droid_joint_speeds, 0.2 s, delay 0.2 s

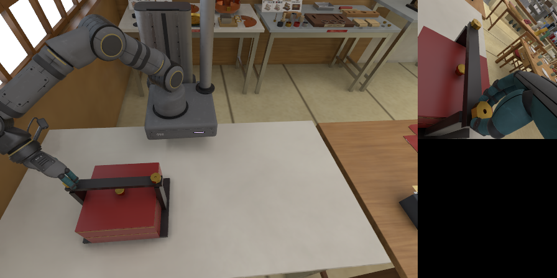R joints 45 37 -7 78 40 80 -118, 421 -269 218, 0 0 -100, 58 82 0, 22, tips 12 21 104, 19 55 105, 5 56 105. Torso joints 594. Base. Camera 738 70 754, -63 9 -77, 10 99 4

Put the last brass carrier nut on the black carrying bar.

[-0.52, -0.65, -0.22, 0.92, 0.07, -1.61, 1.68, 0.91, 0.000, 0.015, -0.002, -0.002, -0.005, 0.000, 0.000, 0.000, 0.000, 0.000, 0.000, 0.000, 0.00]
